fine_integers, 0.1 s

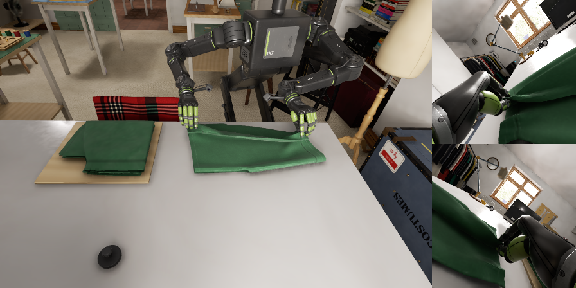R 402 -493 51, 67 -7 -74, 74 -7 67, 0, tips 18 34 123, 21 49 125, 4 45 124, -12 47 122, -27 49 109. L 544 -95 48, 67 -2 -74, -74 3 -67, 0, tips 16 -37 125, 22 -52 126, 2 -50 126, -13 -47 122, -28 -49 109. Base. Camera 1149 -636 618, -72 23 -66, 27 96 3
40218,-49335,5086,18616,16873,6452,0,1819,3400,12306,2130,4873,12516,389,4493,12432,-1240,4695,12194,-2733,4912,10937,54363,-9497,4762,-17675,18272,-6956,0,1571,-3696,12450,2204,-5187,12616,151,-4984,12570,-1270,-4671,12182,-2796,-4915,10929,0,0,0

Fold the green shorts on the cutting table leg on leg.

40058,-49351,5064,18614,16876,6443,0,1919,6400,10906,1830,2973,11516,489,3893,12032,-1240,4895,12194,-2760,4927,10934,54244,-9415,4676,-17678,18268,-6949,0,1971,-7196,10750,1904,-3087,11616,451,-4084,12070,-1270,-4871,12182,-2779,-4938,10928,2,-3,0
